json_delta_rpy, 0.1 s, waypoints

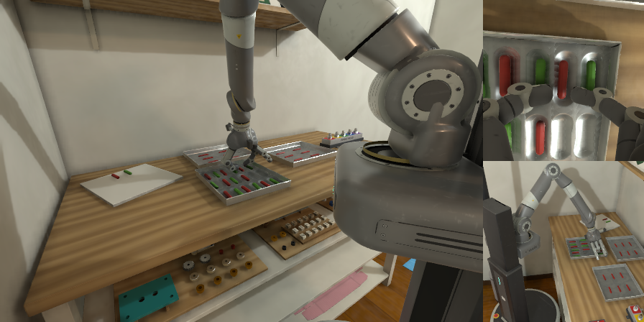R 505 -320 21, 15 -28 -95, -61 -78 13, 21, tips 0 -25 158, 30 119 162, 0 19 160, -30 119 162. Base. Camera 177 454 332, 37 -87 -32, -92 -38 -3

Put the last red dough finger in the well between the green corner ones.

{"arm": {"position": {"x": 18.5, "y": 7.6, "z": 20.0}, "rotation": {"roll": -0.1, "pitch": -0.5, "yaw": 0.4}, "grip": 0.19, "thumb": {"thumb_x": 0.0, "thumb_y": -2.4, "thumb_z": 0.0}, "index": {"index_x": 0.0, "index_y": 6.1, "index_z": -4.3}, "middle": {"middle_x": 0.0, "middle_y": 5.7, "middle_z": 0.1}, "ring": {"ring_x": 0.0, "ring_y": 5.0, "ring_z": -4.0}}, "base": {"forward": 0.3, "left": 0.0, "turn_left": 0.0}}
